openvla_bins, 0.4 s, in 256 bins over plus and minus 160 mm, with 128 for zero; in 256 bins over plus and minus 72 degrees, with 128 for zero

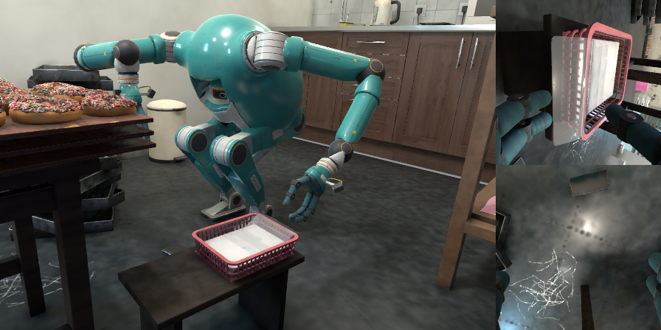R -355 -97 1103, -4 95 30, 72 24 -65, 126, tips 0 -75 146, 12 74 147, -12 74 147. L 121 119 983, -65 68 -34, -40 -69 -60, 50, tips 0 34 146, 12 -33 146, -12 -33 147. Camera 722, 4 -95 -30

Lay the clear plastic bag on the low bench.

128 128 128 128 128 128 255 128 128 128 128 128 128 128 128 128 120 149 129 128 128 128 102 128 128 128 128 128 128 128 128 128
